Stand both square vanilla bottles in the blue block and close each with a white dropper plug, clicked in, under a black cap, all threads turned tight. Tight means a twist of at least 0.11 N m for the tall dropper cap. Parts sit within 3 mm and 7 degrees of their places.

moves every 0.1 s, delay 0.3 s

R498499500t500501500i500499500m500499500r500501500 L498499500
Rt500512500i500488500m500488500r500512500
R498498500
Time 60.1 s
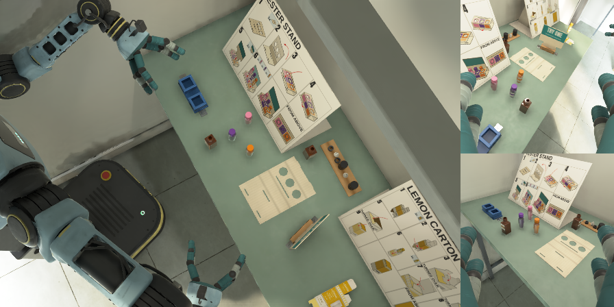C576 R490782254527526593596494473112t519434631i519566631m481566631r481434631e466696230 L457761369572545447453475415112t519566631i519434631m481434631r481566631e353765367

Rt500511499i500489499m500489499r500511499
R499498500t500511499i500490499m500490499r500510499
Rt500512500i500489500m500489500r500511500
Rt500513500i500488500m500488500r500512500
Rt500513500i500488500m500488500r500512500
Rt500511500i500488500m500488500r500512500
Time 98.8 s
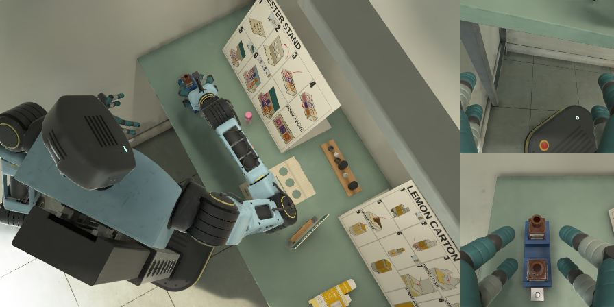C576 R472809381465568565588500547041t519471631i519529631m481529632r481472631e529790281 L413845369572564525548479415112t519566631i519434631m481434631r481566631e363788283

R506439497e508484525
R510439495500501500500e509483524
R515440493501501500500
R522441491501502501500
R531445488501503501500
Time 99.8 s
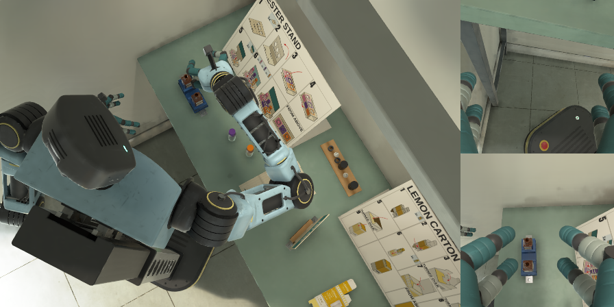C576 R487764375467566567590501543041t519472631i519529631m481529632r481472631e540777291 L413845370572564525548479415112t519566631i519434631m481434631r481566631e363788283

R567497474501506499500
R567499474499506499500
R567499475498506499500
R568500475496506498500e500496464
R568500476495506497500
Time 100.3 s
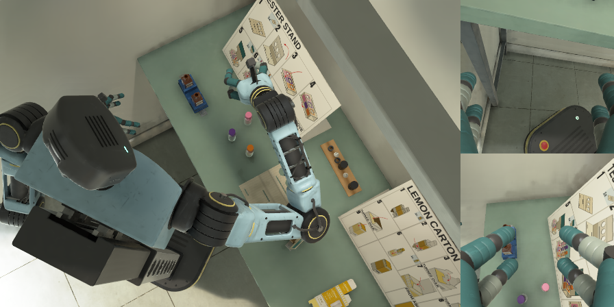C576 R513760364472565571593500536041t519472631i519529631m481529632r481472631e546774269 L413845369572564525548479415112t519566631i519434631m481434631r481566631e363788283

R568500476494507497500
R569500476493507497500
R569501476492507497500
R568502476490506497500
R567505476490506496500
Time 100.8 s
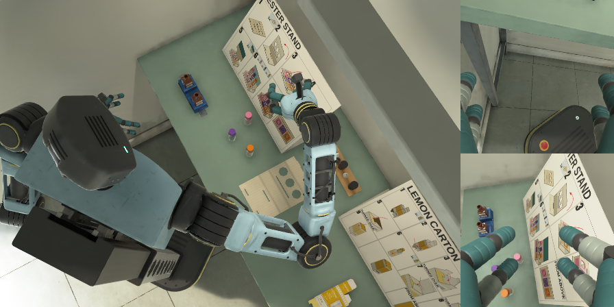C576 R537760354478569569596500529041t519472631i519529631m481529632r481472631e546773259 L413845369572564525548479415112t519566631i519434631m481434631r481566631e363788283

R564511477490506496500
R559518479490506497500
R552528482491506497500
R545536484492505498500
R538543487494504498500
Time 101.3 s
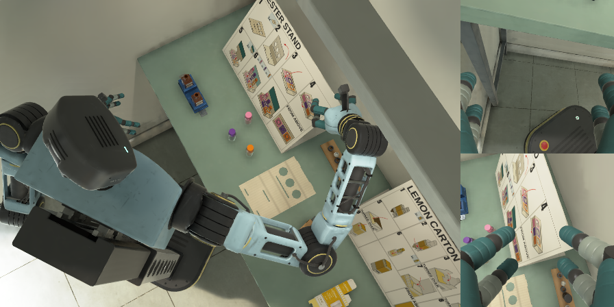C576 R566764343486578561598501521041t519472631i519529631m481529632r481472631e548767254 L413845369572564525548479415112t519566631i519434631m481434631r481566631e363788283

R530546489495503498500
R523549491496503498500
R516550493
R511550495498502499500
R507549497498501499500
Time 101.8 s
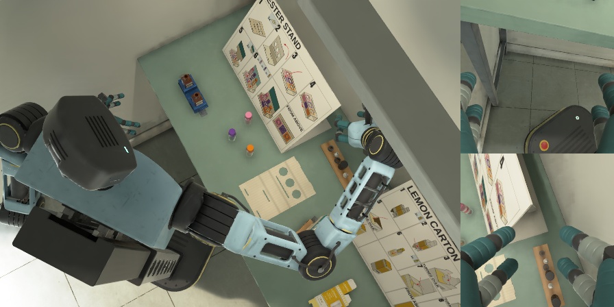C576 R581780337490583554599501517041t519472631i519529631m481529632r481472631e546769252 L413845369572564525548479415112t519566631i519434631m481434631r481566631e363788283

R504547498
R502546499
R500545499
R499544499
R499544500
